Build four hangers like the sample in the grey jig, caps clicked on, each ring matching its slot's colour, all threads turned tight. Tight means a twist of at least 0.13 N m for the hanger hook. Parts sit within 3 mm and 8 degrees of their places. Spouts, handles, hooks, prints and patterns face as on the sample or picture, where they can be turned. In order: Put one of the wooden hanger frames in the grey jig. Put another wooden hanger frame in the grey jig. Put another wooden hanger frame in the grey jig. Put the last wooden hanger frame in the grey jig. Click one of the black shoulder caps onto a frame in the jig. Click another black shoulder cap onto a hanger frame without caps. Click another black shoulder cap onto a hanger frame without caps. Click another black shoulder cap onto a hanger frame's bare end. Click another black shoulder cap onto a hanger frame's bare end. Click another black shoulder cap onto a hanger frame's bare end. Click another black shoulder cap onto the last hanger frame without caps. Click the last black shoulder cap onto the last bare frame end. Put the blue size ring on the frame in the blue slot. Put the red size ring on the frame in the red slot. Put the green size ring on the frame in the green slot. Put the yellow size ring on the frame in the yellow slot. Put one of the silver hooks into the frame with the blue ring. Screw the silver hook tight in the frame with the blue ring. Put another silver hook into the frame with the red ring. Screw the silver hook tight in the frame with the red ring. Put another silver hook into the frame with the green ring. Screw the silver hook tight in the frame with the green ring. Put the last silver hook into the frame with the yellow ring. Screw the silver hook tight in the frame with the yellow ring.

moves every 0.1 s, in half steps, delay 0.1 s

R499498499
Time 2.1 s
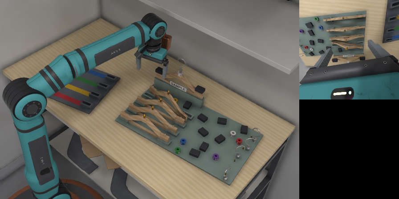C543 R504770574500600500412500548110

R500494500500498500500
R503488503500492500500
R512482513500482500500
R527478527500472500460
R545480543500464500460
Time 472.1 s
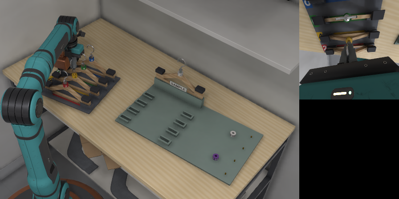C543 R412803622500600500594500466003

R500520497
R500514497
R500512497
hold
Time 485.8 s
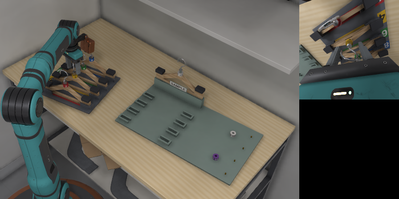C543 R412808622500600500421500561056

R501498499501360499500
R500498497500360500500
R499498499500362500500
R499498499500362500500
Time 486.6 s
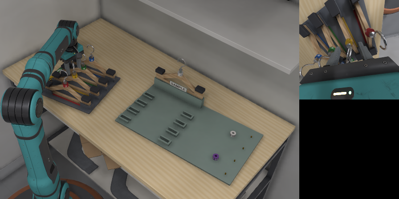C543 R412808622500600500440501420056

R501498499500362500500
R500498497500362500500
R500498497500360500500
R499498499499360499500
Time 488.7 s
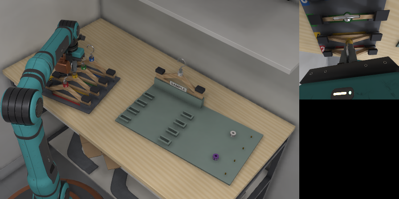C543 R412808622500600500594500465003

R500500497500634500500
R500500497500638500500
R500500497500638500500
R500500497501638501500
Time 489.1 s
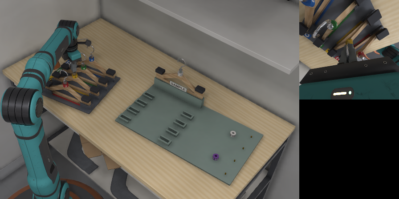C543 R412808622500600500547500412003

R500500497501638501500
R500500497501640501500
R500500497501640501500
R500500497501640501500
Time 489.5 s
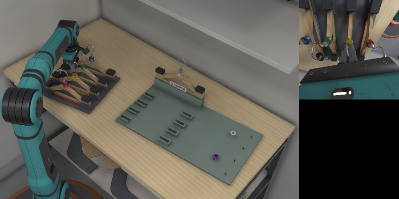C543 R412808622500600500471500404003

R500500497501638501500
R500500497501638501500
R500500497501638501500
R500500497500638500500
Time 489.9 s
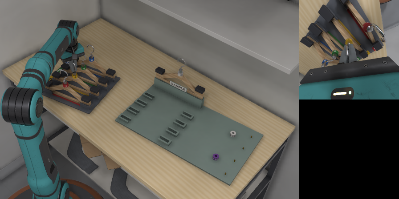C543 R412808622500600500411500454003

R500500497500638500500
R500500497500640500500
R500500497500640500500
R500500497500640500500
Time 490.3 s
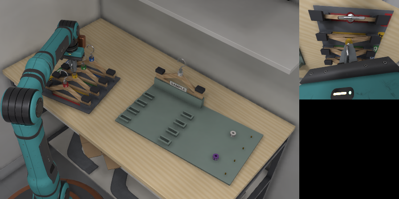C543 R412808622500600500405500531003

R500500497500638500500
R500500497500638500500
R500500497500638500500
R500500497500638500500
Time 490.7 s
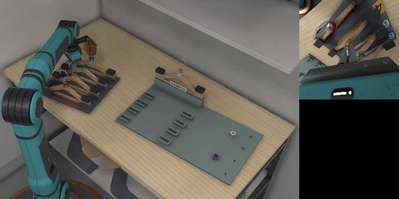C543 R412808622500600500455500589003

R500500497500640500500
R501500499500640500500
R500500500500640500500
R500500500499638501500
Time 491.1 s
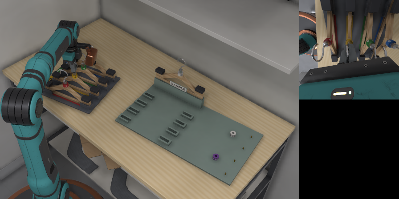C543 R412808622500600501532499595003

R499500499500638500500
R500500497500638500500
R500500497500632500540
R500500497500596500540
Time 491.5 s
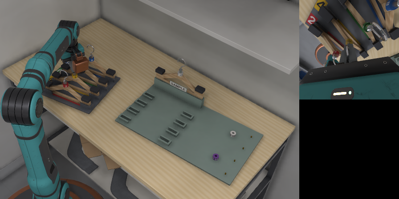C543 R412808622500600501590500544003

R500500500499552501540
R499498499500520500525
hold
hold
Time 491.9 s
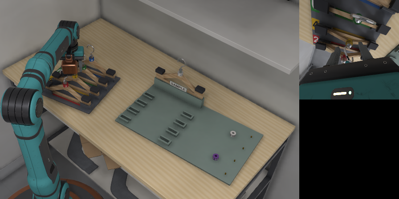C543 R412808622500600500600500504056

R500498497500492500500
R501496499500456500500
R501496499500412500500
R500496497500380500500
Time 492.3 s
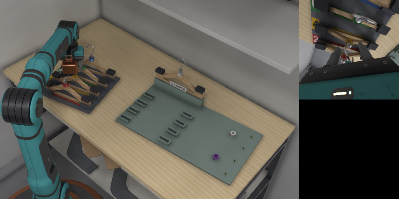C543 R412808622500600500600500510056

R500496497500366500500
R500496497500362500500
R499496499500360500500
R499498499500360500500
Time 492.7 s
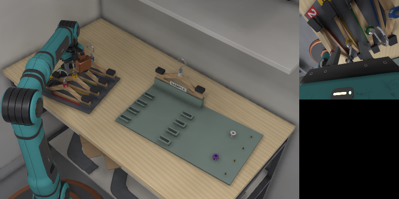C543 R412808622500600500569500572056

R499498499501360499500
R500498497501360499500
R500498497501360499500
R500498497500360500500
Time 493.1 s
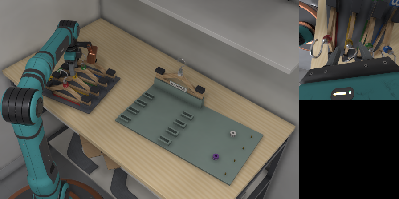C543 R412808622500600500496500600056

R500498497500360500500
R500498497500360500500
R500498497500368500500
R500498497500406500500
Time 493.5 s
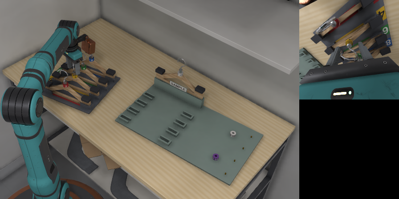C543 R412808622500600500426500567056

R501498499500448500500
hold
R500496497501494501460
R499496499501498501460
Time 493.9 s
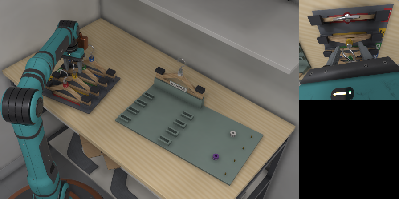C543 R412808622500600500405500531056

R499496499500500500460
R499498499500500500472
hold
hold
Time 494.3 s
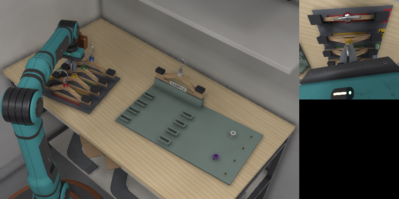C543 R412808622500600500405500531004

hold
hold
R500500497500544500508
R500500497500586500500
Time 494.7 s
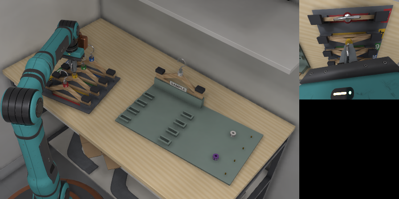C543 R412808622500600500405500531003

R500502497500620500500
R501502499500632500500
R501504499500636500500
R501504499500638500500
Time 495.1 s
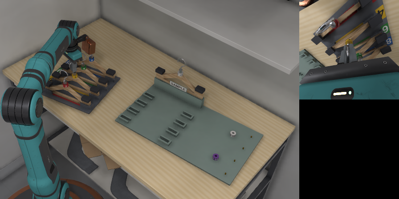C543 R412808622500600500443500582004

R500504497500638500500
R500504497500636500500
R500504497500636500500
R501504499500630500500
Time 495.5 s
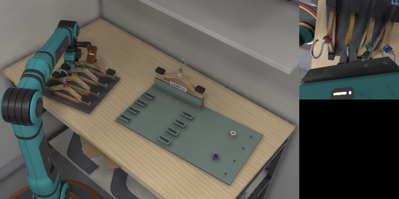C543 R412808622500600501517499599004

R501504499500596500500
hold
R500504497499524501508
R500504497499510501500
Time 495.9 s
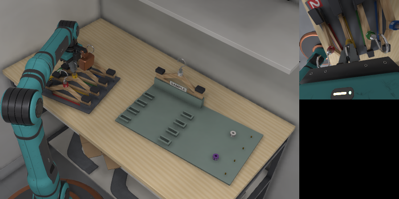C543 R412808622500600501561499580006

R500504497499506501508
hold
hold
hold
R500504497500502500525
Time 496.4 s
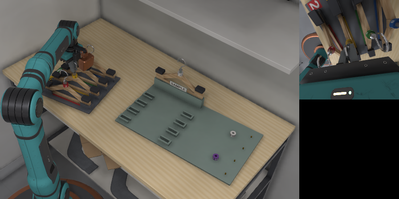C543 R412808622500600500562500578007

hold
hold
hold
hold
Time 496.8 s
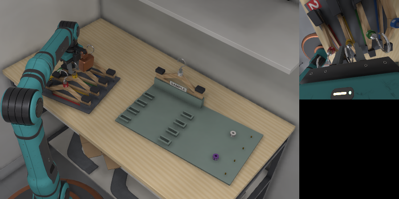C543 R412809622500600500563500578032

hold
R500484497500500500538
R500464497
R500434497
R500412497
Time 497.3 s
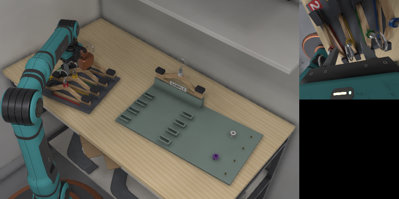C543 R412806622500600500563500578070

R500416497
R500432497
R500460497
hold
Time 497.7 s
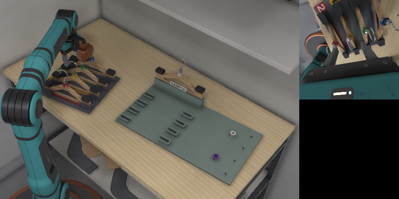C543 R412793622500600500563500578070

R500492497
hold
hold
hold
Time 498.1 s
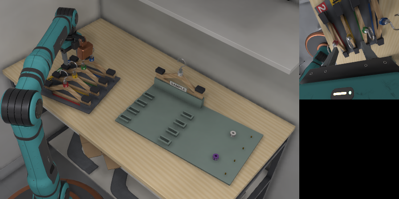C543 R412792622500600500563500578070

hold
hold
hold
hold
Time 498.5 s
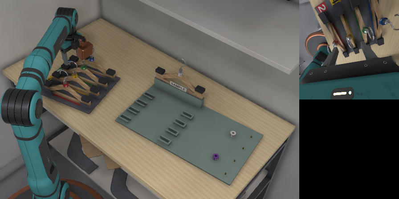C543 R412792622500600500563500578070

hold
hold
hold
hold
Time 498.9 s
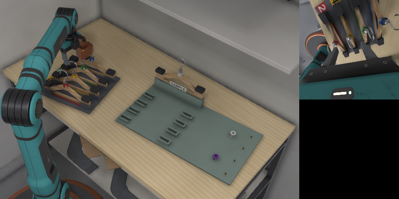C543 R412792622500600500563500578070

done
